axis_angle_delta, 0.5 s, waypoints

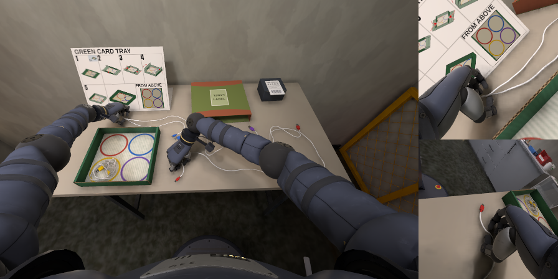R 459 118 795, 0 0 -100, -64 77 0, 5, tips 17 32 106, 18 61 107, 6 43 73, -10 41 65, -21 39 59. L 718 422 813, 19 -6 -98, -94 27 -20, 10, tips 18 -29 107, 18 -65 108, 6 -43 74, -10 -40 66, -22 -39 59. Base. Head 0 54. Camera 123 0 1462, 58 0 -81, 0 -100 0

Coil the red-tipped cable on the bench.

right position: 0.1 -3.1 3.3; rotation: -0.04 0.00 -1.00 15.2; gripper: 0.0; thumb: 0.0 0.3 -0.1; index: 0.0 -0.3 -0.1; middle: 0.0 0.0 -0.2; ring: 0.0 0.0 -0.1; little: 0.0 0.0 -0.2
left position: -1.5 -1.1 6.7; rotation: 0.05 0.11 -0.99 6.9; gripper: 2.9; thumb: -0.2 1.3 0.1; index: -0.2 -1.3 0.0; middle: -0.1 0.0 0.0; ring: 0.0 0.0 0.0; little: 0.0 0.0 0.0
base: 0.0 0.0 0.0
